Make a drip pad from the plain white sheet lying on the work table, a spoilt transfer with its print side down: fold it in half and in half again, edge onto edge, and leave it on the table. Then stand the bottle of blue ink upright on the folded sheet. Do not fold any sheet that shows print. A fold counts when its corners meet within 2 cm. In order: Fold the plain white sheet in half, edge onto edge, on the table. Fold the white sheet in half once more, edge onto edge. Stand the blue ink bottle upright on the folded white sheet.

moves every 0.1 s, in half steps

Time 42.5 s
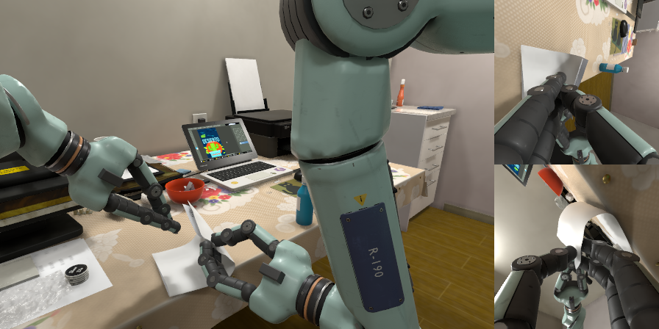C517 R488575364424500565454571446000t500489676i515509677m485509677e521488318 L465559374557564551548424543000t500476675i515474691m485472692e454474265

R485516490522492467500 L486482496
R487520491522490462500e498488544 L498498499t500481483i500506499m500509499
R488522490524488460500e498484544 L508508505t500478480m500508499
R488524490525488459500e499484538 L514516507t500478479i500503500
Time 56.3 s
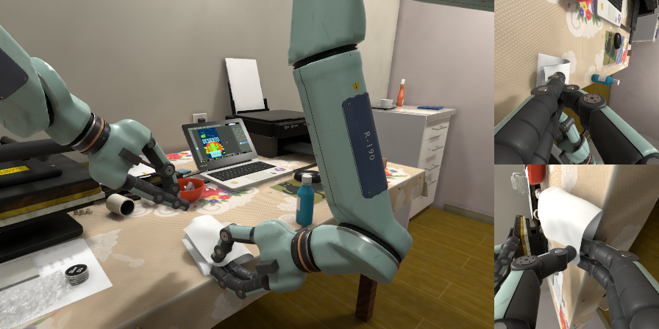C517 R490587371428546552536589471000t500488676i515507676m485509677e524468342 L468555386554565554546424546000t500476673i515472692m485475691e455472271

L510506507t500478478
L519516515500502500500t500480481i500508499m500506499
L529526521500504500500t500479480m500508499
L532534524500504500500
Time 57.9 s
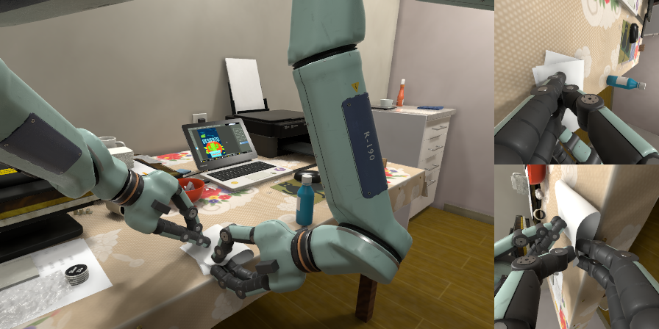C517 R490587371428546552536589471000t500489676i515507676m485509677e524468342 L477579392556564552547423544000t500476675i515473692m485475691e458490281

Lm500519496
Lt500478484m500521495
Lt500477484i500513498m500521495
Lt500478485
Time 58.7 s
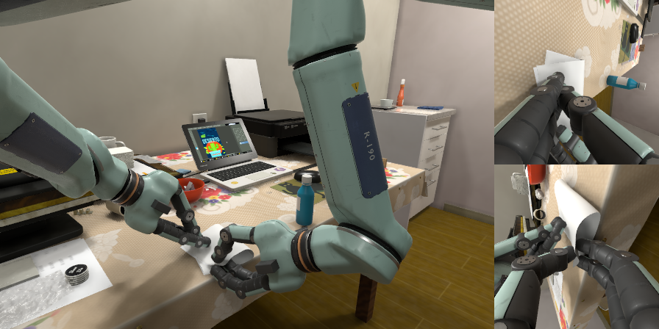C517 R490587371428546552536589471000t500489676i515507676m485509677e524468342 L477579392556564552547424544000t500474674i515470692m485475691e458490281

L490500512494490494500
L483500522490484489500t500480486m500514498
L477500531485480486500t500481487
L473500535484476485500m500514498
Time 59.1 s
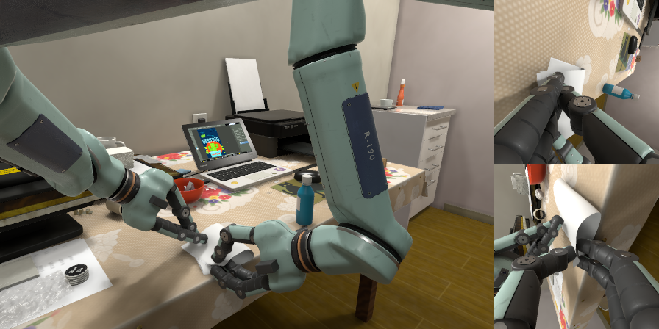C517 R490587371428546552536589471000t500489676i515507676m485509677e524468342 L474579396555564554536424554000t500475674i515470692m485475691e460491285

L475500531485476486500t500480486m500513498
L482508524489482488500t500481487m500512498
L487510516493490493500m500514498
R502504501 L495512508497494498500t500480486m500512498
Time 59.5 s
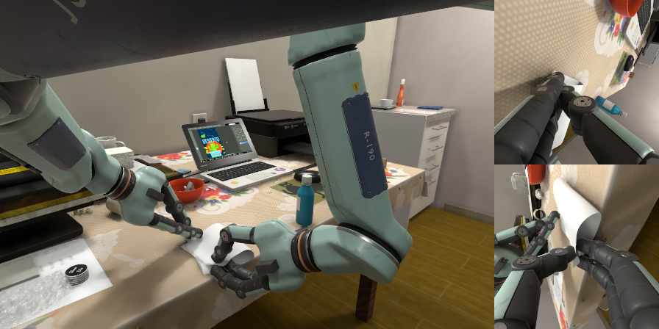C517 R490587371428546552536589471000t500489676i515507676m485509677e524468342 L470580401554564555522426564000t500475674i515470692m485475691e463494291

R501502503499502502500 L498512503t500481487
R501498506499504504500
R503496507498504506500e502508508 Lt500479486m500513498
R504496512497506508500 Lt500481487
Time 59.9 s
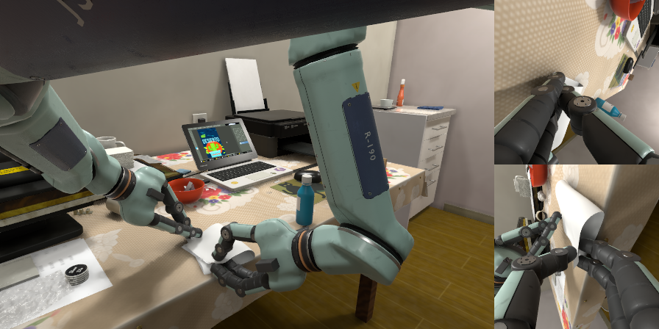C517 R490586372428545553533589470000t500489675i515511678m485509677e524468342 L470580402553564555521427565000t500475674i515472692m485475691e463494291

R505496515498510511500i500507502 L500510500
R507496519499512509500i500503501 Lt500480486
R506500520499510509500i500497499 Lt500481487
R505500518500508507500i500492497 Lm500512498
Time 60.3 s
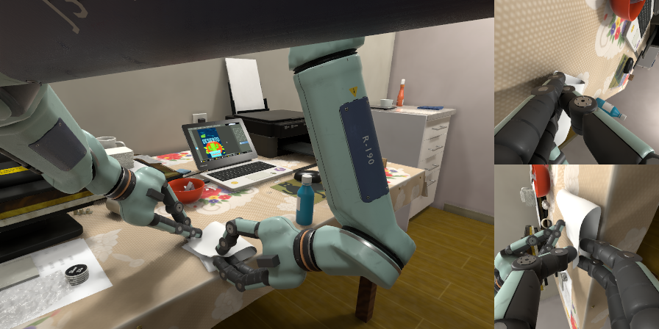C517 R492585375429541558525591467000t500489675i515513678m485509677e524470343 L469580402553564555521427565000t500475675i515472692m485475691e463494291

R504500512499506504500i500488495 Lt500479485
R501500506501504503500i500492496 Lt500480487
Ri500499500
Ri500502501 Lt500479485m500512498
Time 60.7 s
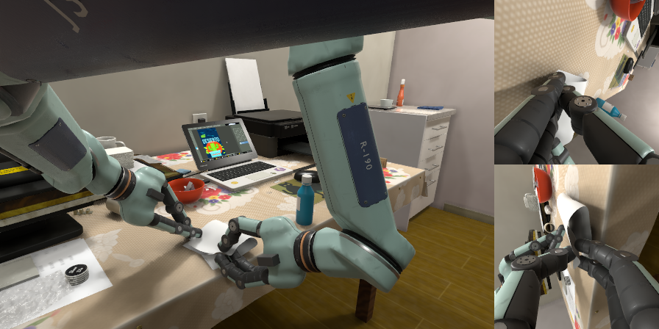C517 R492585376430539560522591466000t500489676i515506675m485509677e523471343 L469580402553564555521427565000t500475675i515472692m485475691e463494291

R499500502 Lt500480487
Ri500502501
Lt500479485
Lt500481487m500513498
Lt500479485
Lt500480487
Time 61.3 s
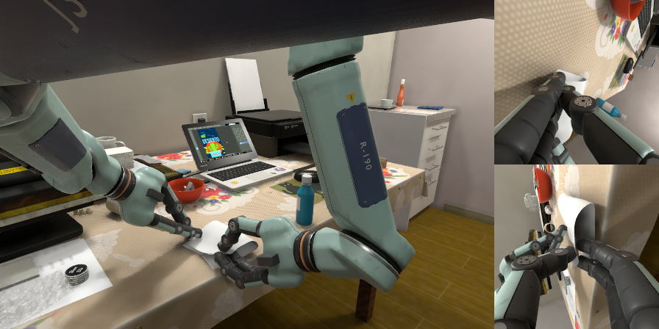C517 R492585376430539560522591466000t500489675i515508677m485509677e523471343 L469580402553564555521427565000t500475675i515472692m485475691e463494291

L500506500m500512498
L498502499t500479485
R498500496 L496498495t500481487
R494500491 L492494490t500479485
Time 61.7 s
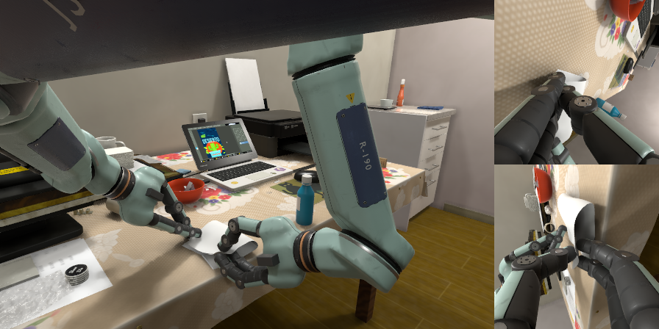C517 R492585376430539560522591466000t500489675i515508677m485509677e523471343 L469580401553564555521427565000t500475675i515471692m485475691e463494291

R487500484e499500494 L487492484t500480487
R485500478502500501500e498504489 L483492482502502501500
R488500475 L485494483506506506500t500479485
R493500471502502501500 L487494487510512511500t500480487
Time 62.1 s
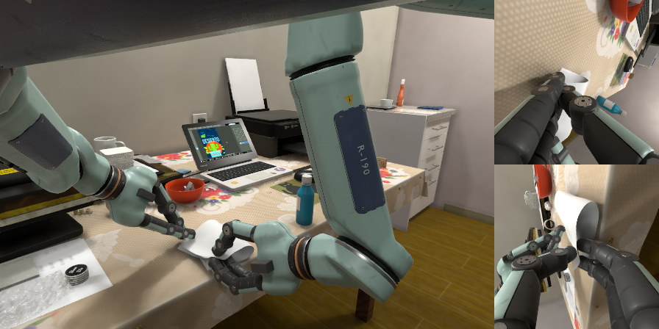C517 R489585372430538560522592467000t500489675i515508677m485509677e523471341 L466579398553564556524426563000t500475675i515471692m485475691e461492288

R499498473503504502500 L493490496517520521500
R506498476503504502500 L499488502525528528500t500479485
R510500481502504501500 L503488507528530530500t500480487
R509500487 L501488506528530530500
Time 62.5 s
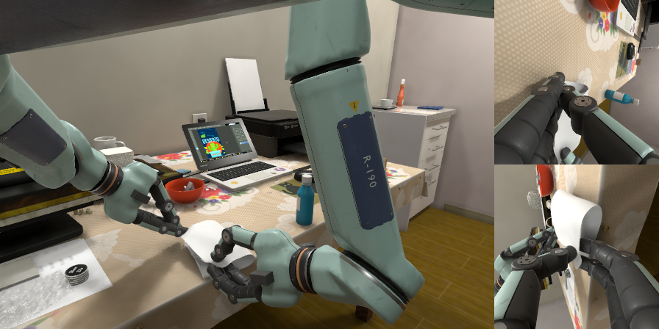C517 R490584367431537563520593468000t500489675i515508677m485509677e522472334 L465576398551565557547424544000t500475675i515471692m485475691e460491285

L503490507521524523500t500479485
L502494504513514516500t500481487
L501498503507506507500i500513498
Lt500480486i500513497m500512499
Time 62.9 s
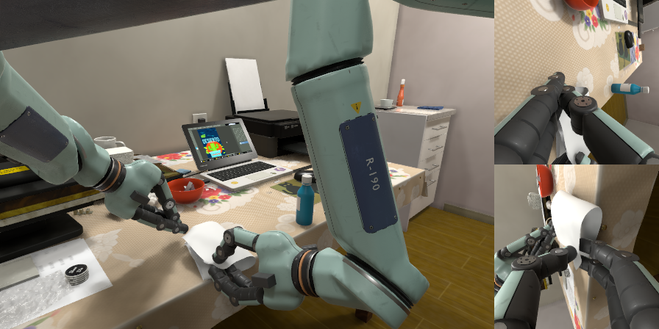C517 R491584366431536563520593468000t500489675i515508677m485509677e522472334 L465575399550564558561426529000t500475675i515471692m485475691e459491284

L500500500t500482488
L502500501500500500500t500482488i500511497
Lt500483488i500508498m500512499
Lt500484489i500509499m500516497
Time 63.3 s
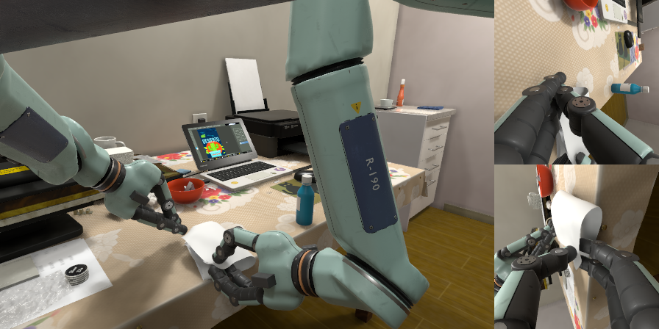C517 R490584366431536563520593468000t500489675i515508677m485509677e522472334 L465575399550564558561426529000t500473673i515473690m485471692e459492284

Lt500485490m500514498
L504504501498502499500i500509500m500516498
L511508502498504499500i500507500
L518514505498508499500t500485490i500507499m500515497
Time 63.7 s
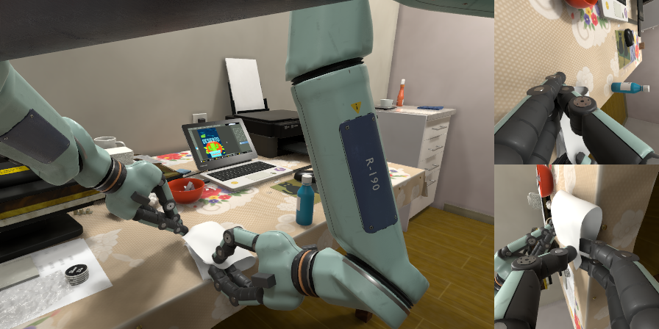C517 R490584366431536563520593468000t500489675i515508677m485509677e522472334 L466576399551564557561426528000t500474674i515472692m485471692e460492285

L522520507499508497500t500483489i500506499m500514497
L518524505499506497500t500485490i500508499m500514496
L511522502498504499500t500486490i500511499
L506516502i500511499m500511496
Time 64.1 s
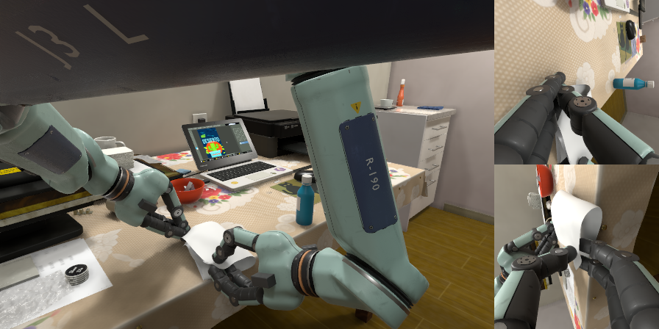C517 R490584366431536563520593468000t500489675i515508677m485509677e522472334 L470580400555564554562426526000t500474674i515472692m485474691e462496289

L502510501t500486491i500513499m500510497
R502498501501502506500 L500506500t500485489i500511499m500514497
R503496502500504512500 Lt500484489i500513499m500510499
R506494506498508521500e497530483 L500502500i500514498m500510499
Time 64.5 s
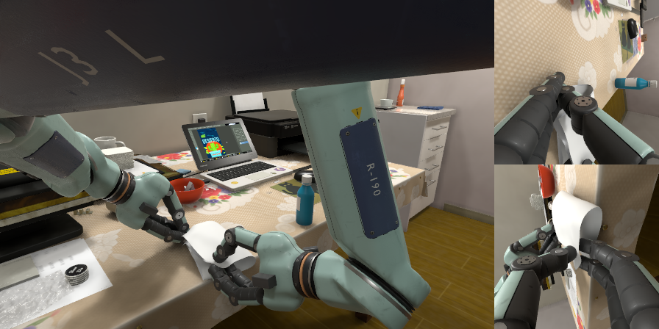C517 R491584366431534564515593467000t500489675i515508677m485509677e522474332 L470582400555564553562426526000t500474674i515471692m485476690e463497289

R508492510500510529500e495538475 Lt500483488m500511499
R507490514499512531500 Li500512498m500516497
R506492516500510526500 Li500510499m500517497
R503494521501510517500 Li500509499m500518497
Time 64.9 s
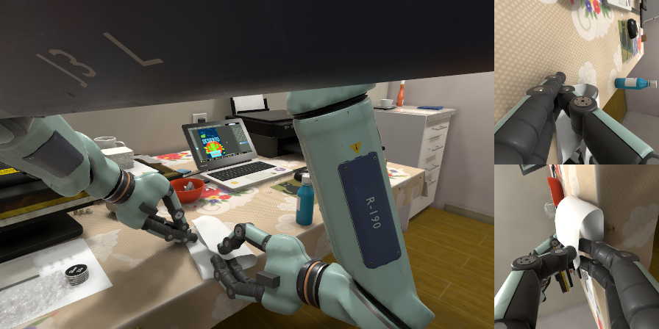C517 R492581369430520569494594466000t500489675i515508677m485509677e521481327 L470581400555564553562426526000t500474674i515472691m485476690e463497289

R502498523 Lm500519497
R498502521499502494500 Lt500482488i500512499m500520497
R497506515498498482500 Lt500480486m500522496
R496510509497494472500 Lt500481487m500523496
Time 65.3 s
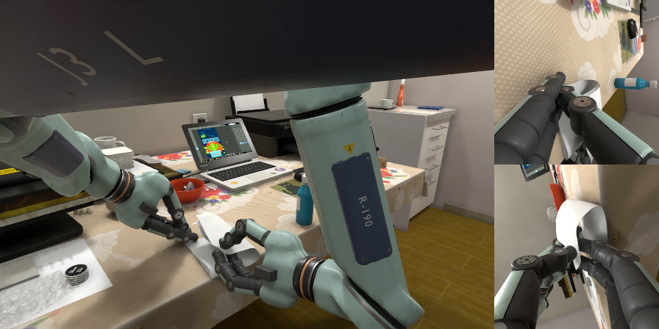C517 R492582373433522570496594466000t500489675i515508677m485509677e521479331 L470581400555564553562426526000t500475674i515472692m485476691e463497289

R496512502496492466500e508454560 Lt500482487i500514498m500520496
R496512499496490466500 Lt500480486i500515498m500523496
R496514499498490470500 Lt500481487m500516497
R496514499498492477500 Lt500480486i500513498m500513498
